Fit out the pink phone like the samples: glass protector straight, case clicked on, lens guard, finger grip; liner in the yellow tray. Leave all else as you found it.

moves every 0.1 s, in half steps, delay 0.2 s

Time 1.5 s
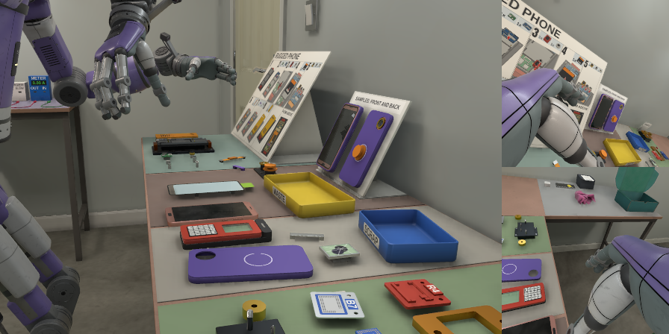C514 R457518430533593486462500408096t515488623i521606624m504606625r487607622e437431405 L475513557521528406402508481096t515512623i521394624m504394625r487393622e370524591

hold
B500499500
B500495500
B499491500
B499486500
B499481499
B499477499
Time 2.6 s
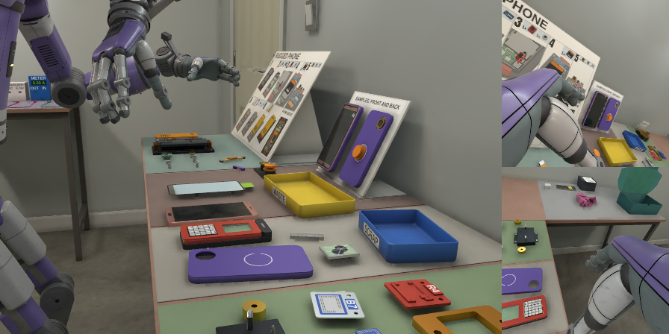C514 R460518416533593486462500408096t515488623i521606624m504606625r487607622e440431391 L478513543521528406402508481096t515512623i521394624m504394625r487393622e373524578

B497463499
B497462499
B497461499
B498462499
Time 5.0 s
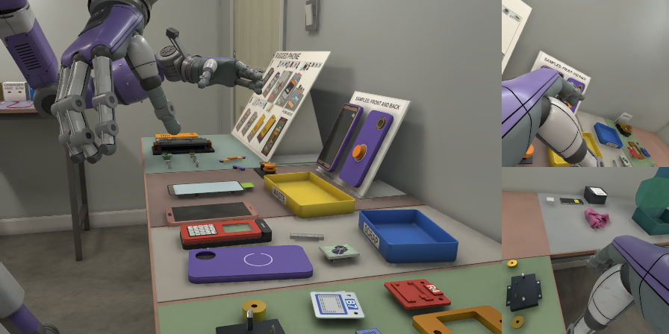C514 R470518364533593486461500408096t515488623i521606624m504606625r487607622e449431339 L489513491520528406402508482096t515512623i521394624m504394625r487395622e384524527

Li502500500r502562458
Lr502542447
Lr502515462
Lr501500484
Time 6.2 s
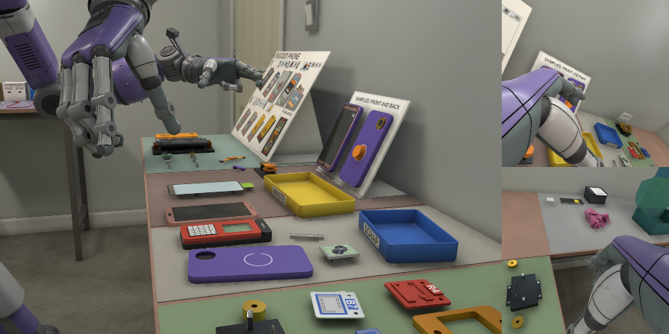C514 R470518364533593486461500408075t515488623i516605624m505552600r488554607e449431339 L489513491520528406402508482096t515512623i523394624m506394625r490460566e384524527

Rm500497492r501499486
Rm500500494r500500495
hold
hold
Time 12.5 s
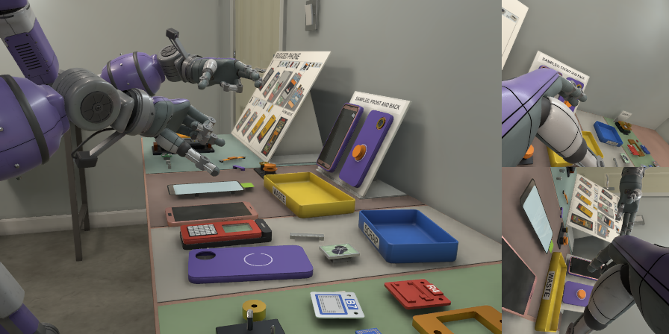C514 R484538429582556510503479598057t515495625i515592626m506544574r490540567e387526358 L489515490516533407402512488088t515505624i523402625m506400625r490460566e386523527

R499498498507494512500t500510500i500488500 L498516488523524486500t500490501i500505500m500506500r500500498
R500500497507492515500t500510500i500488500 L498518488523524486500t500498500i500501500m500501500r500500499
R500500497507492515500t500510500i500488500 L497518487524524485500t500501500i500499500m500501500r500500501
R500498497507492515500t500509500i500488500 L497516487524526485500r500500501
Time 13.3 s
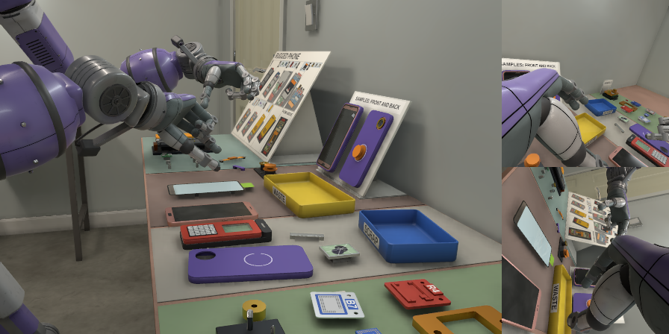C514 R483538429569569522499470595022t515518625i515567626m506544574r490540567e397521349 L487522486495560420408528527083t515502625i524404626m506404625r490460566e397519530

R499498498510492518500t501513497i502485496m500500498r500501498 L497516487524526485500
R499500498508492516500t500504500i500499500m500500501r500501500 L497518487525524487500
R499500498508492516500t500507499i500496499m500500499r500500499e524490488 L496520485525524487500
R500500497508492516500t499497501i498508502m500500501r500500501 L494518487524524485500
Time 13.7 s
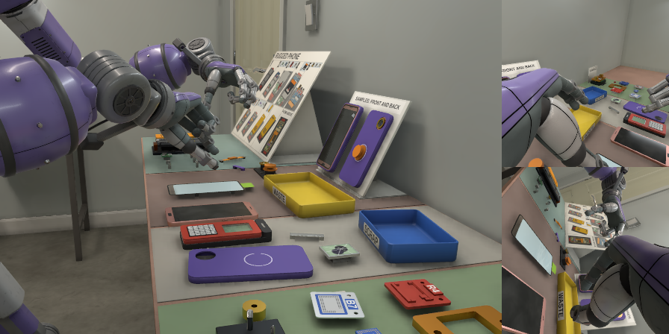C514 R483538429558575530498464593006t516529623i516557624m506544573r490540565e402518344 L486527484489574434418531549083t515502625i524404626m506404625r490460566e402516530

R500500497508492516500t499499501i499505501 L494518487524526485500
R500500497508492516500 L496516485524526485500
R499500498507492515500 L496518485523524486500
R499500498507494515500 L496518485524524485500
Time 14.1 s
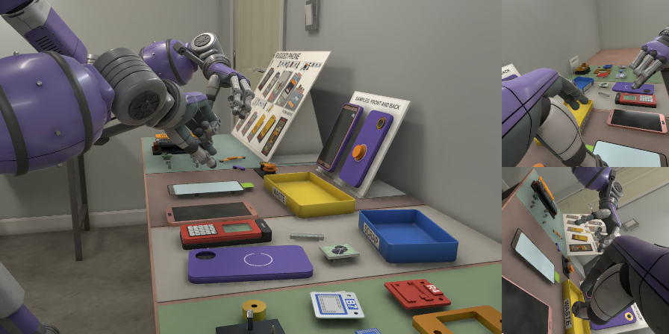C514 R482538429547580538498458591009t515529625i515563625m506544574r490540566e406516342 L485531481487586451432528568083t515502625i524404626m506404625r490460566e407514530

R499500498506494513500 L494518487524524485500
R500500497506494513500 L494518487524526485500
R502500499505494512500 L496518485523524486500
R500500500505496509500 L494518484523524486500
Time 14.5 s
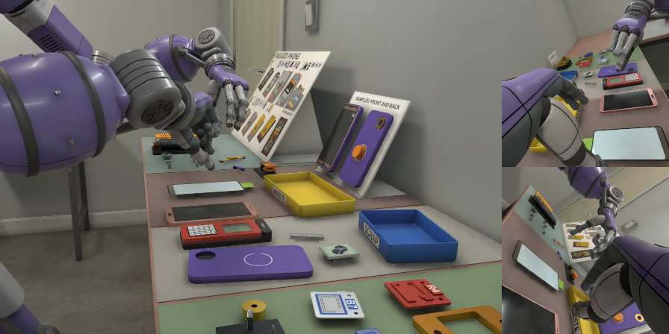C514 R482538429537582544498454589010t515529625i515564625m506544574r490541566e409516342 L484535479489594469448521583083t515502625i524404626m506404625r490460566e410512530

R499500498505496509500 L493518485523522486500
R499500498505496509500 L494516490521520488500
R500500500504496507500 L495514491518518490500
R500500500502498506500 L496512493515516493500
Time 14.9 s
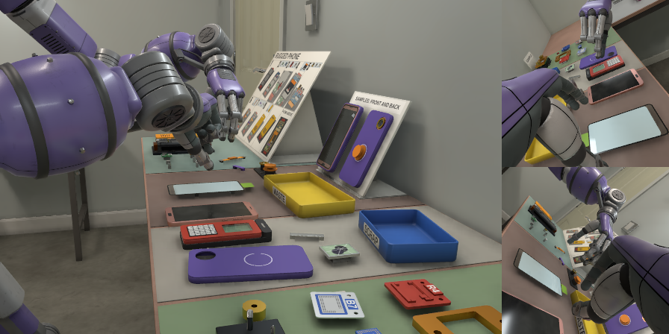C514 R481538428529583548498451587009t515529625i515564625m506544574r490541566e411516342 L483539477495599486464511593083t515502625i524404626m506404625r490460566e413511529

R500500500502498506500 L496508493510512494500
L498506494508508494500
R500500500503498503500 L496506495506506495500
L499504498
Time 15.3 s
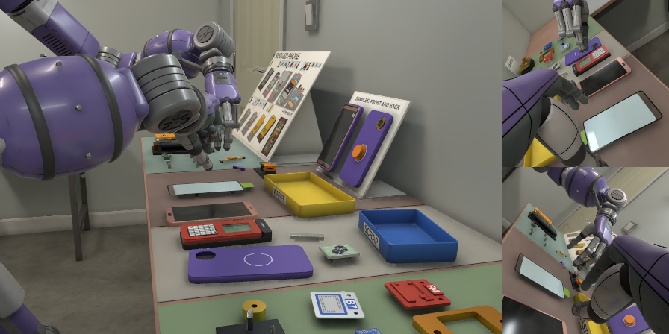C514 R481538428525583550499449586009t515529625i515564625m506544574r490541566e412516343 L482541476499600497475503597083t515502625i524404626m506404625r490460566e414511528

hold
hold
hold
R494506508495500497500 L495512488t500498500i500501500m500501500
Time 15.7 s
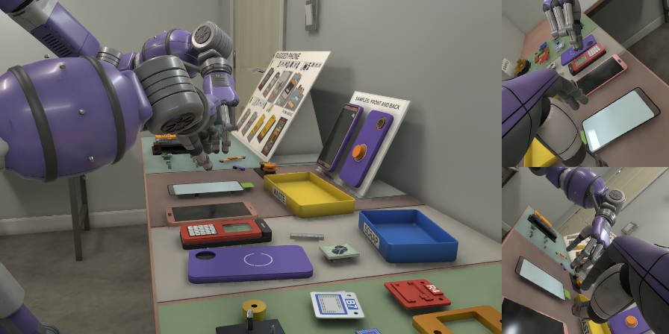C514 R481538429524583551499448585009t515529625i515564625m506544574r490541566e412516343 L482542475501600499477501597083t515502625i524404626m506404625r490460566e414511528

R486510517489498493500 L491528476t500493501i500503500m500504500r500500499
R475516529484498487500 L483544464501502502500t500498500i500501500m500501500r500500499
R468518537479496484500 L481548461t500493501i500504501m500504500r500500498
R461522543476496481500 L483548464t500503499i500499500m501499500r500500501
R459524547473496481500 L488544471r500500501
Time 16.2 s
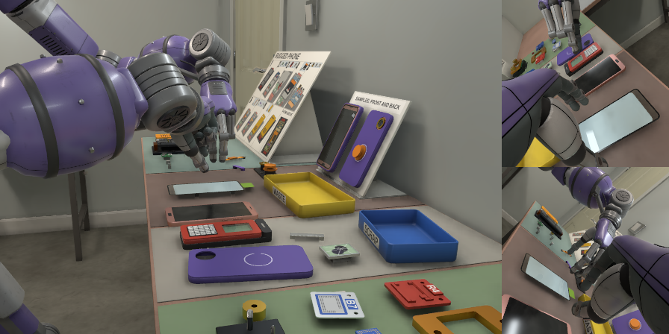C514 R477541433528585544495456590009t515529625i515564625m506544574r490541566e412516343 L480549470500600499477501597077t515498625i524406626m506406625r490460565e412514525

R457528549473496481500e486532540 L496534480t500504499m500498500
R457528552472496479500 L498526486
R459526547474496478500 L501514494
R465522542476496481500
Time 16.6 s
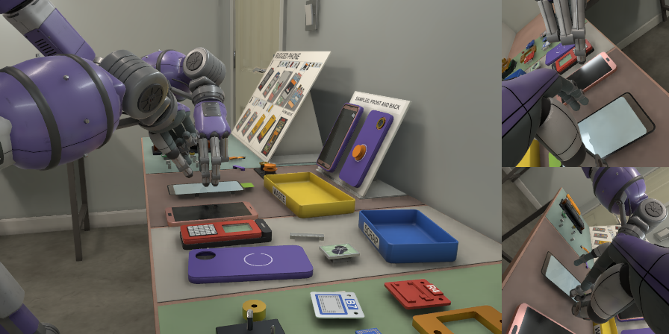C514 R469546442540587528487475596009t515529625i515564625m506544574r490541566e410522350 L478557464500600499477501597080t515500624i524405626m506406625r490460566e411517522

R467522538479496484500
R471520534480498485500
R476516528484498487500
R481512524487498490500
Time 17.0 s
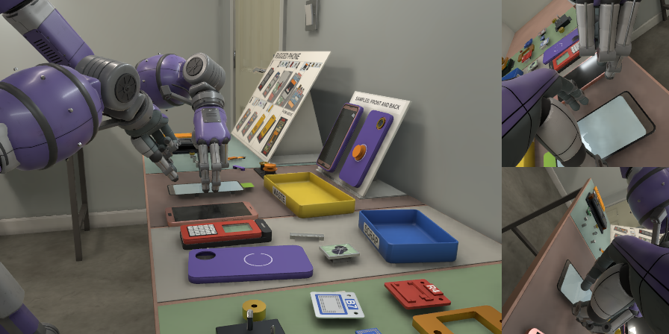C514 R462551450551585515482493598009t515529625i515564625m506544574r490541566e406528360 L478558464500600499477501597080t515500624i524405626m506406625r490460566e411517521

R486508517489498493500
R489506512492498494500
R495504507
hold
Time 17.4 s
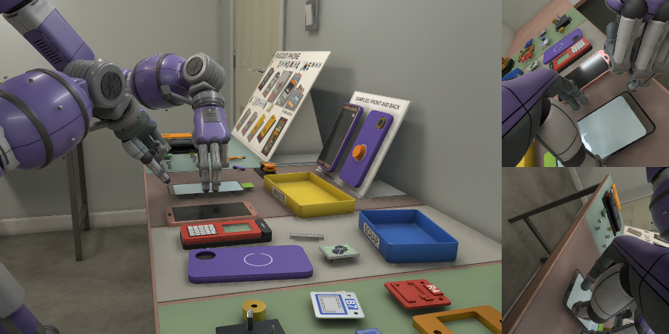C514 R458553454557582508481504598009t515529625i515564625m506544574r490541566e404530366 L478558464500600499477501597080t515500624i524405626m506406625r490460566e411517521

hold
hold
L498502501
L497504503
L495506504
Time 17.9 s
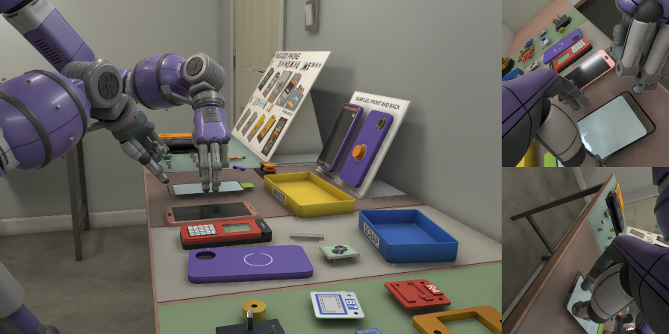C514 R458554455557582508480504598009t515529625i515564625m506544574r490541566e403530366 L478558464500600499477501597080t515500624i524405626m506406625r490460566e411517522

L498508504
L500510503
L498510501
L497510500
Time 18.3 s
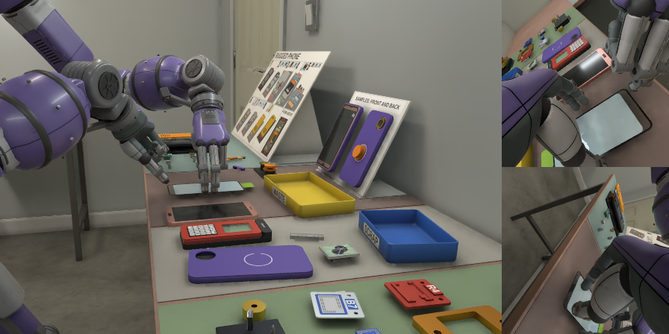C514 R458554455557582508480504598009t515529625i515564625m506544574r490541566e403530366 L478560465500600499477501597080t515500624i524405626m506406625r490460566e410518522

L500508500
L500506500
L500504500
L500506500
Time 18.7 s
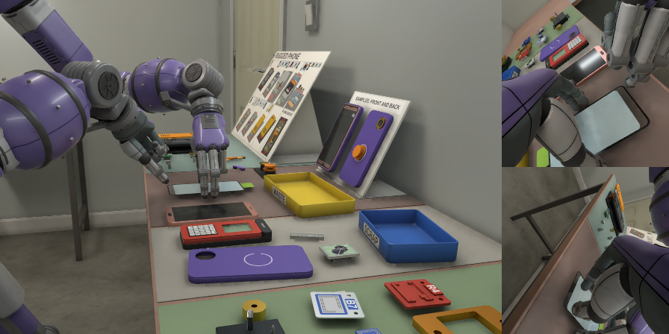C514 R458554455557582508480504598009t515529625i515564625m506544574r490541566e403530366 L477561465500600499477501597080t515500624i524405626m506406625r490460566e409518521

L500506500
L500506500
L500500500
hold
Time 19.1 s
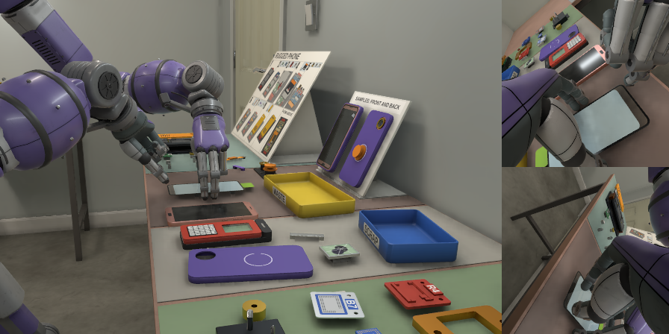C514 R458554455557582508480504598009t515529625i515564625m506544574r490541566e403530366 L477562465500600499477501597080t515501624i524405626m506406625r490460566e409518521

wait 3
Lm501499500
R504504505
R510512518 L500500500
R515520527 Lt500498500m500501500
R517524530 Lt500493501i500502500m500503500r500500499
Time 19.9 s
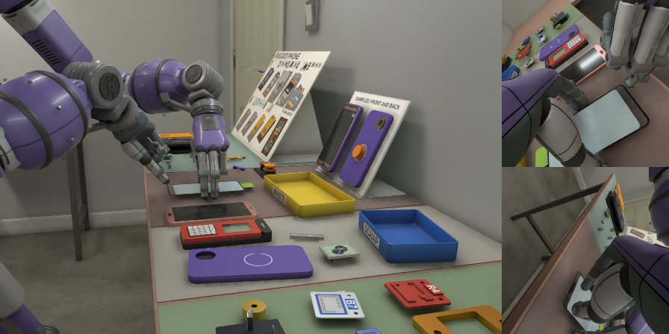C514 R459555456557582508480504598009t515529625i515564625m506544574r490541566e404531367 L477562465500600499477501597080t515501624i524405626m507405625r490460566e409518521

R515526524 Lt500490501i500504500m499505500r500500497
R507522515 Lt500489500i500505500m499506500
R501518504 L500500500t500490500i500505501m500505500r500500497
Li500504500m500504500r500500497
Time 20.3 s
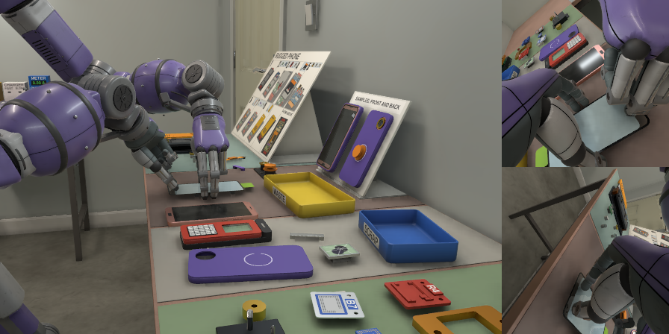C514 R462560461557582508481504598009t515529625i515564625m506544574r490541566e406532372 L477562465500600499477501597069t515493625i524409626m506410625r490460564e409518521

Lt500502500i500501500m501500500
R500502500 Lm500499500
Lt500501500m500499500r500500501
Lt500499500i500499500
Ri500501500 Lt500501500i500503500m500502500r500500505
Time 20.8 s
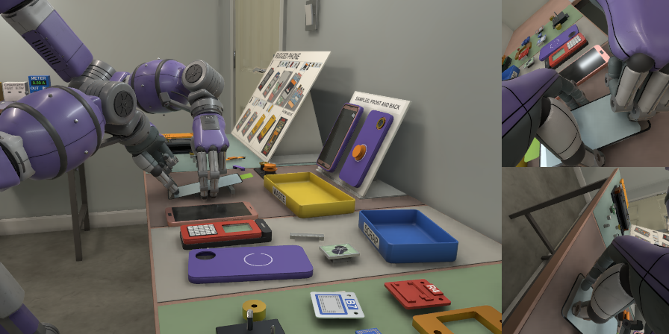C514 R462561461557582508480504598009t515529625i515564625m506544574r490541566e405532372 L477562465500600499477501597066t515492625i524410626m506412625r490460561e409518521

Lt500497500i500501500
Lt501492500i500504500m500504500r500500501
Lt501490499i500504500m500505499r500500497
Ri500502500
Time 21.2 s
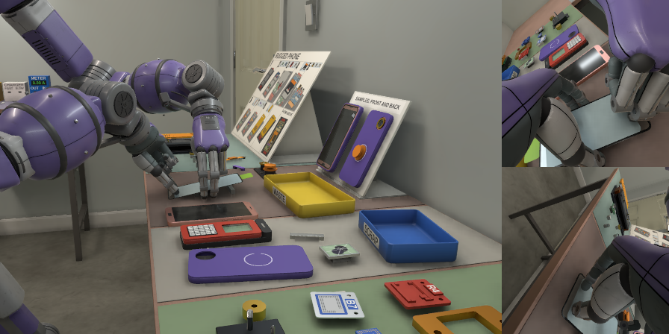C514 R462561461557582508480504598010t515529625i515564625m506544574r490541566e405532372 L477562465500600499477501597064t515492625i524411626m506414625r490460565e409518521

R502500499 Lt500490499i499507500m500505500r500500497
Lt500490499i499508500m500505500r500500497
R500498500 Lt500489499
R500498500 Lt501491500r500499497
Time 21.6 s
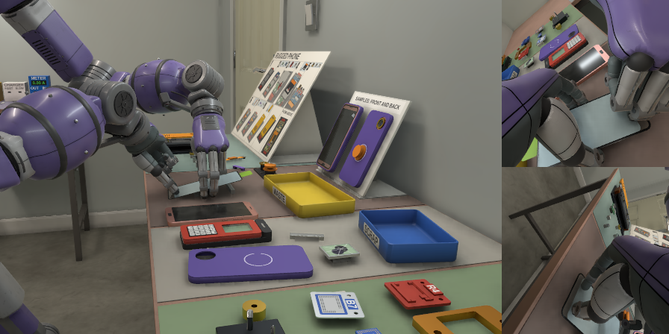C514 R462561461557582508480504598010t515529625i515565625m506544574r490541566e405532371 L477562465500600499477501597057t515488624i524413625m506418625r490460560e409518521

R501496502 Lt501494500i500505500m500501500r500499497
R501490502i499500500 Lt501496500i500504500m500499500r500499498
R500476500 Lt501497500i500503500m500498500r500499500
R501460492i500499500 Lt500498500r500500502
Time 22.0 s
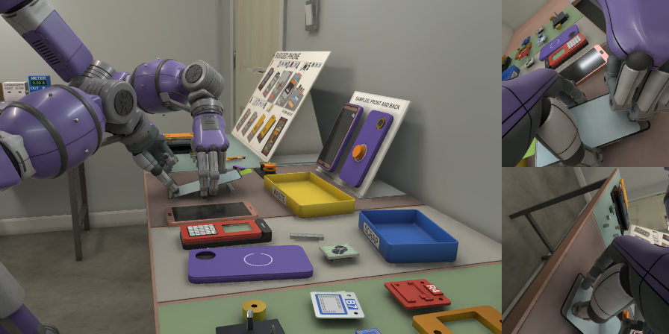C514 R462560461557582508480504598010t515529625i515566625m506544574r490541566e406532372 L477562465500600499477501597057t515488624i524413625m506419625r490459557e409518521

R507448474 Lt500499500r500500503
R513450450 Lt500496500i500506500m500502500
R518464428e510476437 Lt501490500i499508500m500504500
R519480419e501468426 Lt501489499r500499498
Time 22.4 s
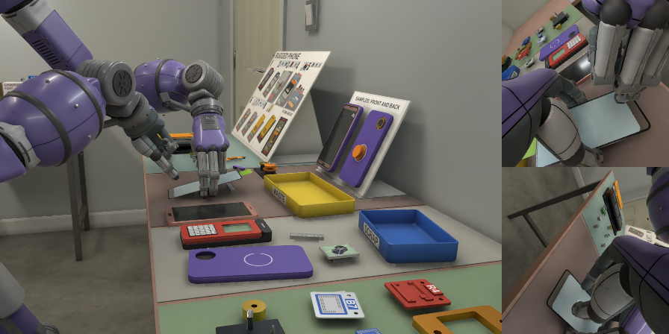C514 R463550456557582508480504598010t515529625i515565625m506544574r490541566e409531368 L477562465500600499477501597059t515489624i524413625m506418625r490459560e409518521

R518486422e500464425 Lt501488499i499507500m500504500
R516488432 Lt501489499i500508500r500499497
R514492442 Lm500503499r500499498
R510492455 Lr500499498
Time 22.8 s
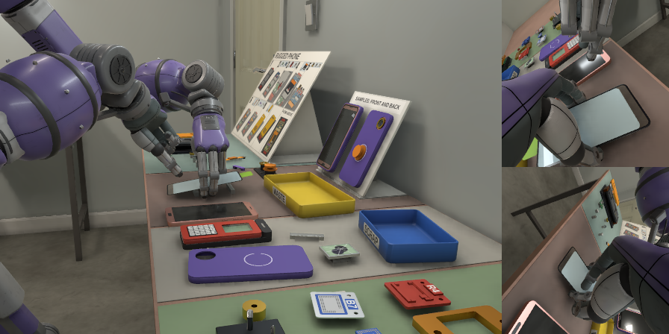C514 R467547440557582508480504598010t515529625i515565625m506544574r490541566e409523353 L477562465500600499477501597054t515486624i524414625m506421625r490457558e409518521

R507494465
R506496476
hold
hold
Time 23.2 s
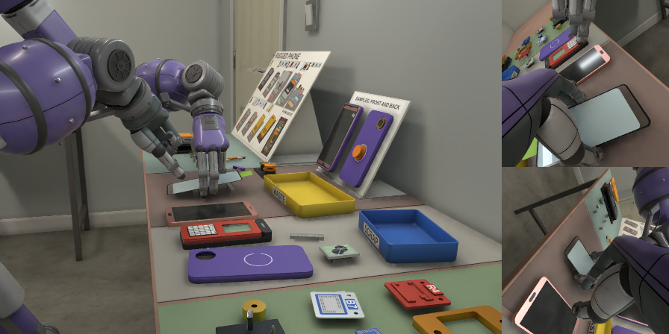C514 R469545432557582508480504598010t515529625i515565625m506544574r490541566e410518345 L477562465500600499477501597053t515486624i524415625m506421624r490457556e409518521

hold
R500500500
hold
R505496503504500502500 L500486500
R512488511511498507500 L500470500497500500500
R521480519517494512500 L499452506492502499500
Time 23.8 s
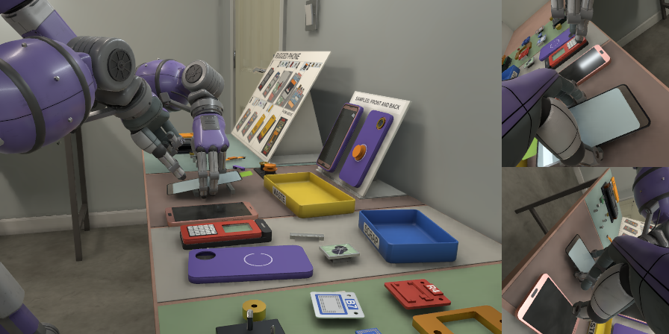C514 R469545432557582509480503598010t515529625i515565625m506544574r490541566e410518345 L477561465500600499477501597053t515486624i524415625m506421624r490457556e409518522

R529472525521492516500 L499446511486506499500
R537464532525492518500 L498448517477508498500
R539462535529492520500e544504521 L498460520469510497500
R539462535532490520500e539508528 L498470523466510497500
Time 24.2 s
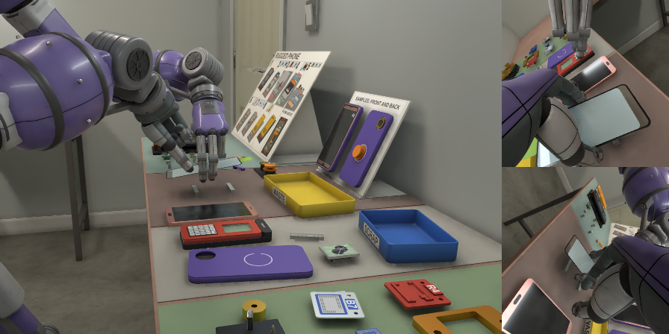C514 R473541437549585521477489597010t515529625i515565625m506544574r490541566e418517346 L477552466501600492480508598053t515486624i524415625m506421624r490457556e409516525

R541460536532490520500 L499474524465510498500
R541462536532492520500 L498478523466510497500
R541462536532492520500 L498480523466510497500
R538462536531490518500 L500482521466510497500
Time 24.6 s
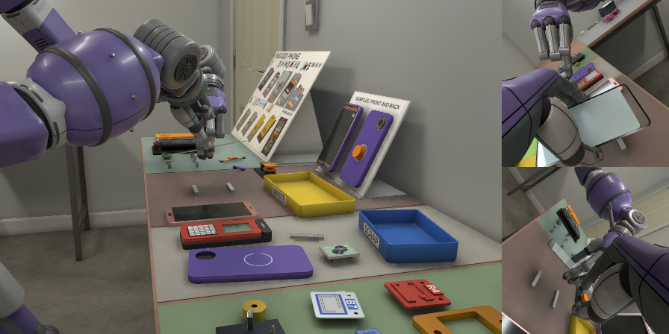C514 R482531446532583545474462589010t515529625i515565625m506544574r490541566e427518352 L477544470502594465488535593053t515486624i524415625m506421624r490457556e406517527

R539462538531490518500 L501482520468508496500
R539466538529492520500 L498486517473508496500
R536470537529492520500 L499488514477506498500
R533478540527492517500 L500488513480506498500
